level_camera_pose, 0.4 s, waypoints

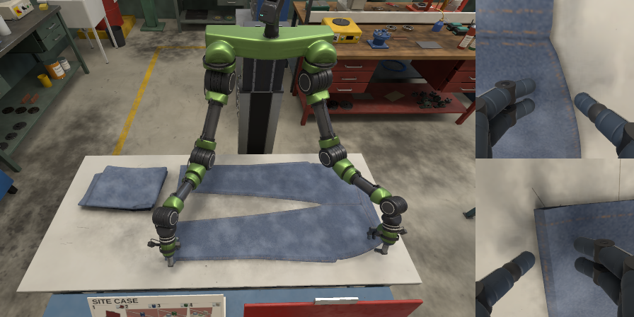R -262 1075 359, 0 100 3, -3 -3 100, 39, tips 0 -29 145, 12 27 146, -12 27 146. L 635 1075 412, 0 100 3, 3 3 -100, 39, tips 0 29 146, 12 -27 147, -12 -27 147. Base. Camera 1114, 1 76 65, 100 -1 0
R435769340500600503497497600039t500500500i500500500m500500500 L659769353500600503503503400039t500500500i500500500m500500500 B500500500

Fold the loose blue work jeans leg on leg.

R435775340500600505497495600040 L659775353499600505503505400040
